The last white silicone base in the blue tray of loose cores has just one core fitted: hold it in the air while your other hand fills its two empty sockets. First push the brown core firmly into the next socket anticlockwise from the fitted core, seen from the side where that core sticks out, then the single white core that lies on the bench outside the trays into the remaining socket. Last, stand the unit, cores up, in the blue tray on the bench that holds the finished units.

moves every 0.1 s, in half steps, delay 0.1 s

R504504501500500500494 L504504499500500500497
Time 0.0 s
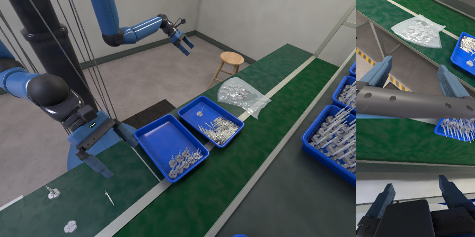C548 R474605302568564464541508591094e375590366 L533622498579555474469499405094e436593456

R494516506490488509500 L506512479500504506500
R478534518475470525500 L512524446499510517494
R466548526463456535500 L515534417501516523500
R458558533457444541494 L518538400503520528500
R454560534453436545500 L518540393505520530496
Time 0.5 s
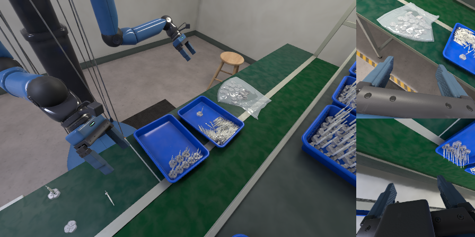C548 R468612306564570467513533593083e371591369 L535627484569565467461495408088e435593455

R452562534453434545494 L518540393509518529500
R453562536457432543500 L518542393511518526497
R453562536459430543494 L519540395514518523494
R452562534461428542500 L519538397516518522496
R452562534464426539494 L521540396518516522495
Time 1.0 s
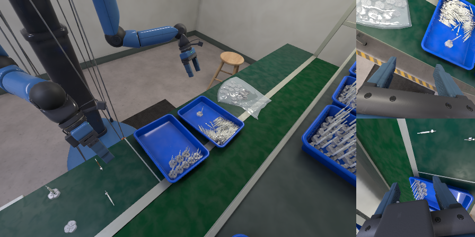C548 R454628316552581473441557557070e362593375 L539637454544583466447494416077e439593455

R452560534466424538500 L521540396520516517500
R452560534468424538494 L521538396521516514497
R452560534470422537500 L522536398521516512500
R454560534474422536494 L522536400521516508497
R457554531477428533500 L521534409520514504500
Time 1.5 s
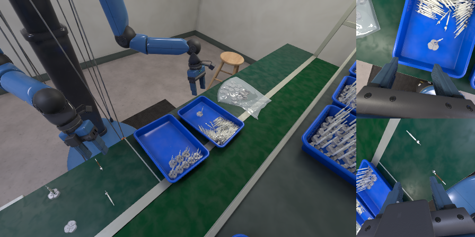C548 R440644326539590479408535482053e354593380 L544646425527594479435501424067e452591451

R462548527481436527494 L520530420520512502500
R469540523488446521500 L518526433515512501500
R478530518490458516494 L515520449511508501500
R487520513495474510500 L511514469506504500500
R496510506497490505494 L506510487502502499500
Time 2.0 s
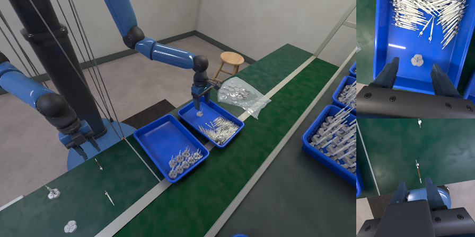C548 R430654332529594483425511434040e349593383 L548652407524597491428511432067e463587442

hold
R504502501500500500500
hold
R504504499
hold
R506506498 L508508498
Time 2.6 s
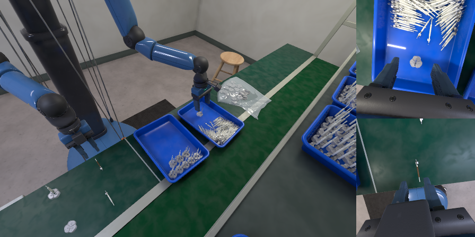C548 R430655332529594484427510433034e348593383 L548652406524597491428512432067e464587441

L510510499
R506506500 L508510499
hold
hold
hold
R502508499 L504512499
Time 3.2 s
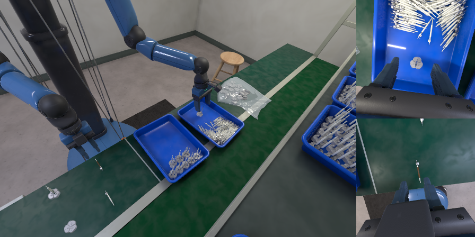C548 R431655332529594484427510433034e349593383 L549653406524597491428512432067e465587441

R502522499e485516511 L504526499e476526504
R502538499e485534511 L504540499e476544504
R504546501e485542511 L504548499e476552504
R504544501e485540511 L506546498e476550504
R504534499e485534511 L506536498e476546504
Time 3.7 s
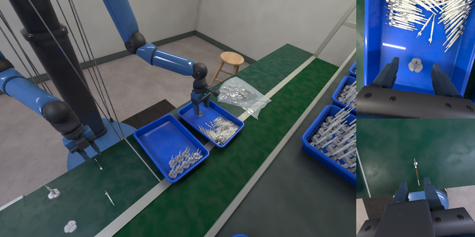C548 R431663332529594484427510433034e349599383 L549661406524597491428512432067e465593441

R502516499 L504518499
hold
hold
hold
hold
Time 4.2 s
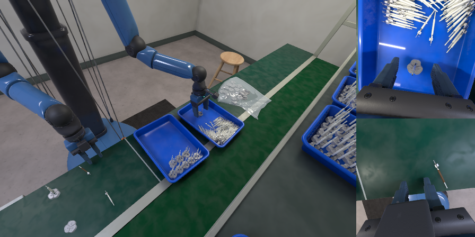C548 R430666332529594484427510433034e349604383 L548664406524597491428512432067e464597441

R491504492497492503500
R478504484494482506500
R470502478490476508500
R467502475488474508500
R470504478490476508500
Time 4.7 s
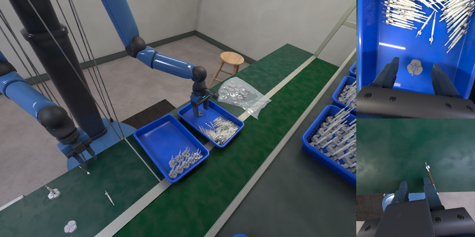C548 R425666328527595482437503423034e347603384 L549664406524597491428512432067e464597441

R475504481492480507500
R480502483494484506500
R486502488495488504500
R494504494497494503500
hold
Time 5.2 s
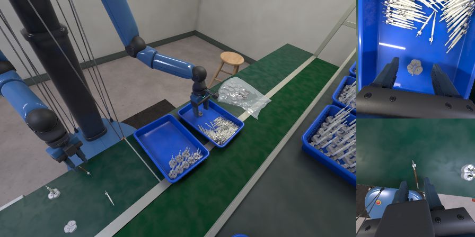C548 R418666324526595480450495413034e346603387 L549664406524597491428512432067e464597441

hold
hold
hold
R503502501
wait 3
R506506500507500508495 L506512500505500509494
R510510497514500517500 L508516498511500520500
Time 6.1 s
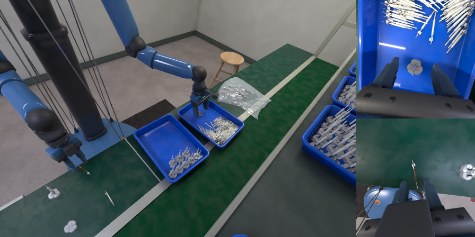C548 R418666324525595480450495414034e345603387 L549664406524597491428512432067e464597441

R512514492518500522494 L509518495515500527500
R512516492518500524494 L511520496516498529500
R513512494518502522500 L511520496515498527494
R509510495517502520494 L511520494512500523500
R505514496511500513500 L509522495507500517495
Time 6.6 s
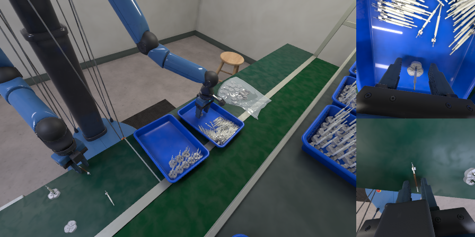C548 R420668322507600494450499413024e358604377 L550667406502600503426504432055e481588434

R504516499505500509500 L510524497505500509500
R504514501 L508522498504500505500
R504508499 L510516497
hold
L508516498
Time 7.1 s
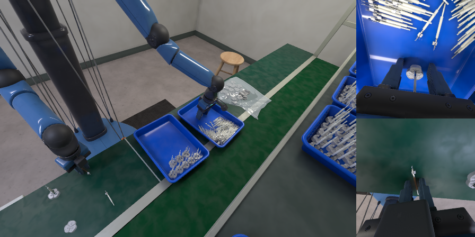C548 R421671322500600500450500413018e363603373 L550669405494599508426501432050e491579429

R502508499500500500494 L508516498500500500494
hold
hold
R504508501500500500496
hold
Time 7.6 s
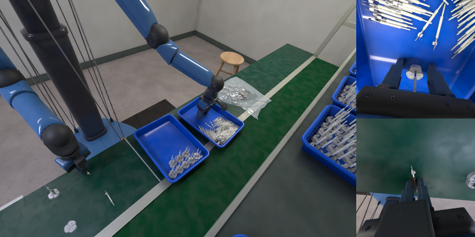C548 R420671322500600500450500413012e363603373 L550669405494600507426500432050e491579429

R504508501501500502497 L510516499501500502494
hold
L511516501502500499494
hold
R504508499500500500497 L510516499501500502494
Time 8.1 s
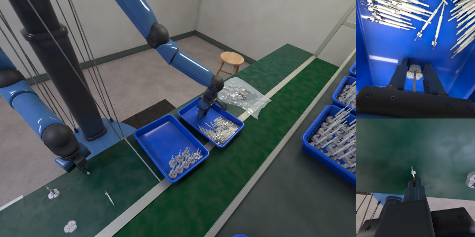C548 R420671322499600500450500414003e363603373 L550669405494600507426500432034e491579429

L510516499501500502500
L510516499502500499494
R503508501500500500504 L510516499
L510516499501500502504
hold
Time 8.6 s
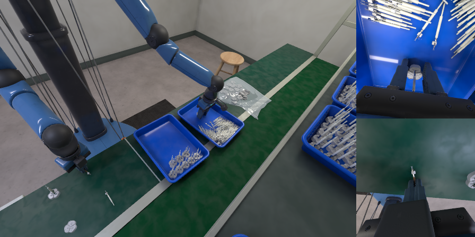C548 R420671322500600500450500414003e363603373 L550669405494600507426500432032e491579429

hold
hold
hold
hold
hold
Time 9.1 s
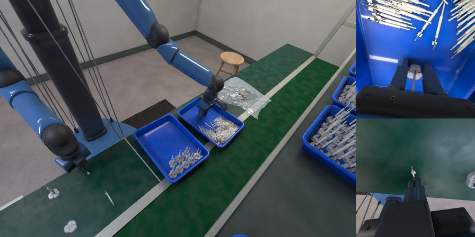C548 R420671322500600500450500414003e363603373 L550669405493600507426500433032e491579429

hold
hold
hold
R503496501 L510502499
R503484501502502499500 L508484498500506500500
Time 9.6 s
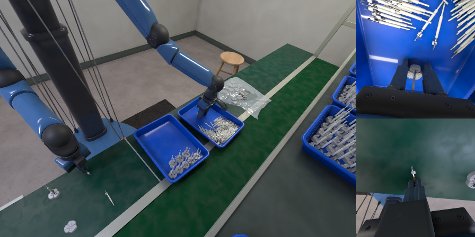C548 R420670322500600500450500414003e363603373 L550669405493600507426500433032e491579429

R506466500504512494500 L499456490492542501500
R507454502507524489500 L489436480482580504500
R514444504512536486500 L483432474478598503500
R525438505516542484500 L479436469477602499500
R539438504518542484500 L474448458478602497500
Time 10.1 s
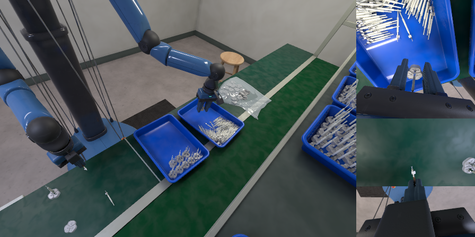C548 R422658323510599506433511427003e361603374 L546653401495600498401495486032e481588433

R551440507520542485500 L469458451477600495500
R555440507521542487500 L464464447477600493500
R555440507523542486500 L458468442478600490500
R553440508525540486500 L457470440477600487500
R552440506525538488500 L456472441476600485500
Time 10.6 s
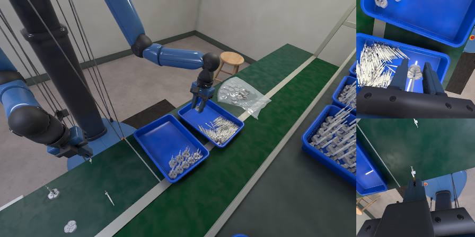C548 R436640325529594518413533463003e365602369 L536641387493598482432509573032e473593434

R553440508526536489500 L458470442477598482500
R555440507529534491500 L458472442477596480500
R555440507531532492500 L458472442474596477500
R552440506532532494500 L458472442473596475500
R553438508532530494500 L456470443474596473500
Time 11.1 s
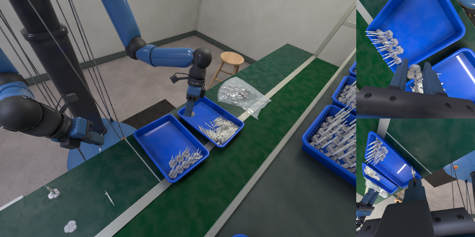C548 R449622327545585529411546504003e372600363 L522631371489594468521534592032e467595433

R553438508532528496500 L457470445474596471500
R552440506533526498500 L459470444473594469500
R553438508535524497500 L459470444471592468500
R553438508535522499500 L459470444470592466500
R553438508535520499500 L459472446469592464500
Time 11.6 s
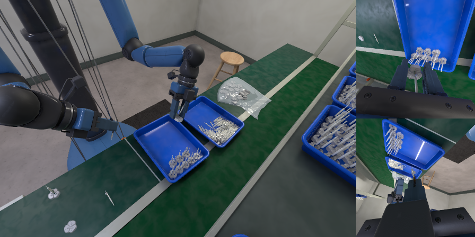C548 R463604329556572542418541540003e380596356 L509622356482588456591532527032e464595430

R552438506534518502500 L459470446467590464500
R551442509535518503500 L457470447467590462500
R556454516531514505500 L457470447464588461500
R557472521526510502500 L458472448464584461500
R552498525517506501500 L464474453465578463500
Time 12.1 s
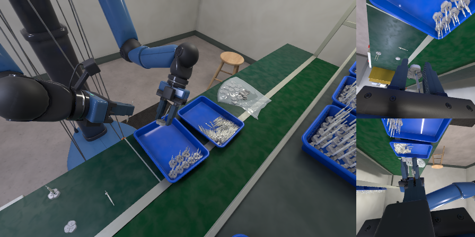C548 R477588333562558553425523562003e390590349 L497612341472581449582492443032e463594425

R544520526507504502500 L467478458468568466500
R535526524 L474484466474554473500
R528524520 L482488476481538479500
R522522516 L491494486488522489500
R518518509
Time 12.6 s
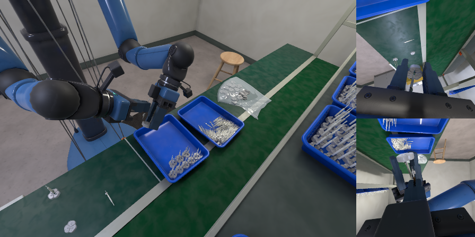C548 R486592340563556554427519565003e393589352 L488606332466577446537458417032e463592420

R511514503
R505512496
hold
hold
hold
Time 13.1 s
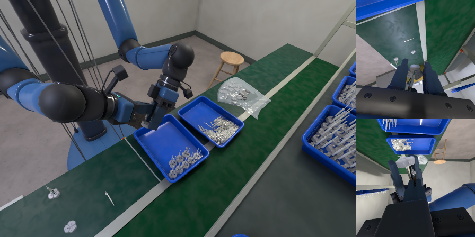C548 R488594340563556554427519565003e394590352 L488606332465576446536457417032e463592420

hold
R504504499
hold
hold
L504502499
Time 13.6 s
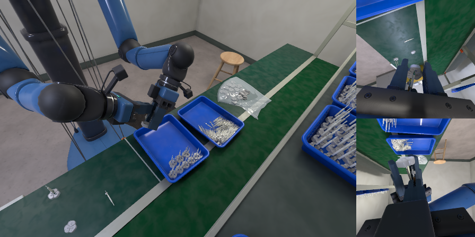C548 R487594340563556554427519565003e394590352 L488606332465576446536458417032e463592420

hold
hold
hold
R506506498500500500490
R507508496
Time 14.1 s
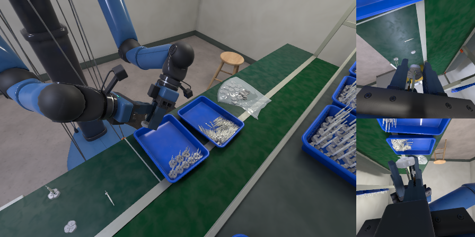C548 R487594340563556554427519565003e394590352 L488606332465576446536458417032e463592420

hold
R505506496
hold
hold
hold
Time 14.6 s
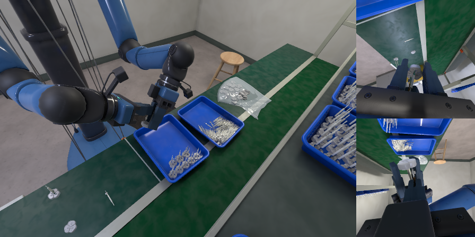C548 R488595339563556554427519565003e394589352 L488606332465576446536458417032e463592420

hold
hold
hold
R502506499
hold
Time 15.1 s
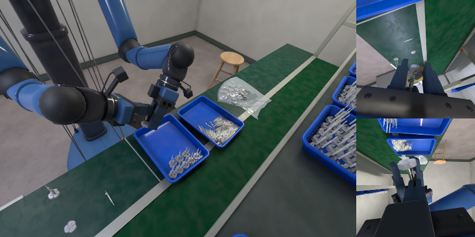C548 R488595339563556554427519565003e394589352 L488606332465576446536458417032e463592420

R503506497
R503508497
R503508497
hold
hold
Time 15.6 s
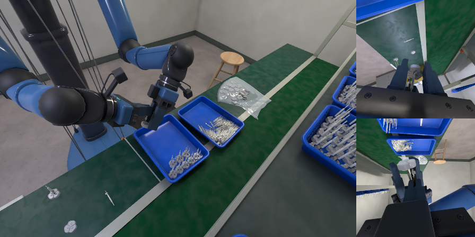C548 R487595339563556554427519565003e393590352 L488606332465576446536458417032e463592420

hold
R506504498
hold
hold
R504506499
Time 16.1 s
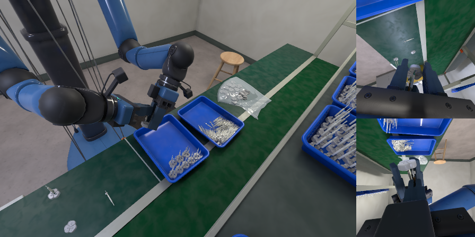C548 R488595339563556554427519565003e393589352 L488606332465576446536457417032e463592420

R504506499
hold
hold
R503508497
R503510495
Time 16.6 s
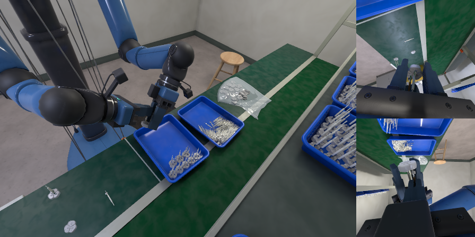C548 R488596339563556554427519565003e393590352 L488606332465576446536458417032e463592420

R503510495
R503508495
R503510495
R503510495
R501510496
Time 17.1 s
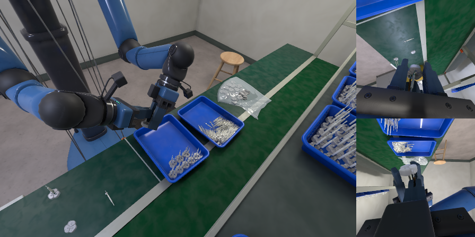C548 R487597338563556554427519565003e393590352 L488606332465576446536458417032e463592420

R500512494
R502512493
R501512491
R501512491
R501514491
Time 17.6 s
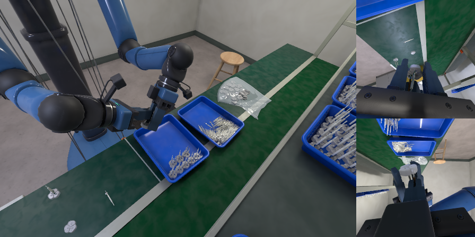C548 R487598338563555555426519565003e393590352 L488607331466577446536458417032e463592420

hold
hold
hold
R503508495
R504504499
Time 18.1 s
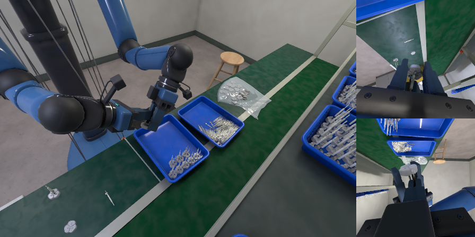C548 R487598337563555555426519565003e393590352 L488607331466577446536458417032e463592420

R504500501
R505498503
R505498503
hold
R506500500
